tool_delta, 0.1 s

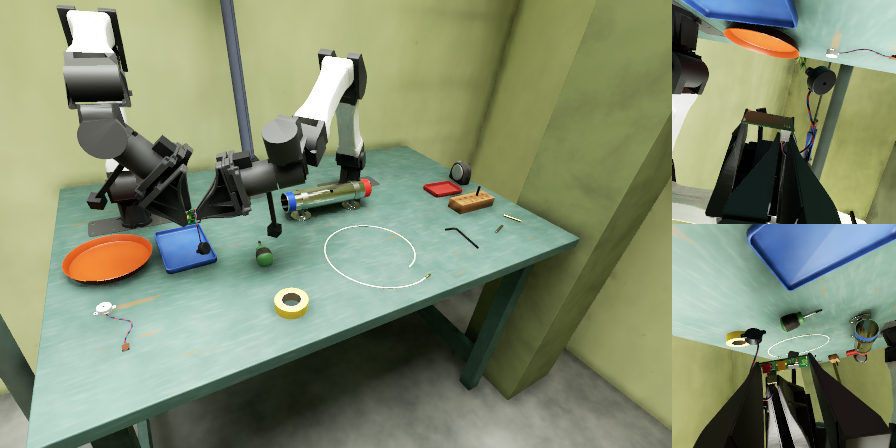R -252 354 573, 69 71 17, -21 -3 98, 49. L -213 346 564, -95 24 -21, 22 3 -97, 9. Camera 1199, 5 52 85, 100 -9 0

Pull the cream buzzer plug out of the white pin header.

R501500501499500501495 L500500500500500500495
